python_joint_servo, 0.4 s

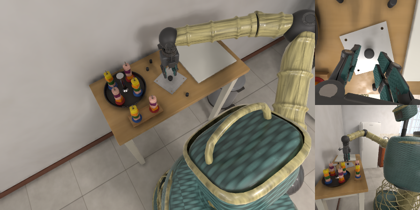R joints 113 29 77 112 -72 -81 -105, 633 21 83, 1 0 -100, 7 -100 0, 40. Torso joints 467. Base. Camera 50 148 905, 44 -3 -90, -19 -98 -6
arm.servo_j([1.979, 0.500, 1.340, 1.951, -1.260, -1.417, -1.828])
arm.gripper.move(0.040)
torso.move(0.467)
base.move(0.000, 0.000, 0.000)

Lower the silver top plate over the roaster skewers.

arm.servo_j([1.955, 0.508, 1.318, 1.960, -1.277, -1.401, -1.908])
